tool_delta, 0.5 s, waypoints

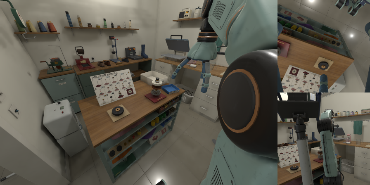R 240 174 375, 0 100 0, -85 0 -52, 142, tips 0 -82 147, 71 41 147, -71 41 147. Base. Camera 613, 0 54 84, 100 0 0

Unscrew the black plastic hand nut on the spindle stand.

R500499500 B540433511
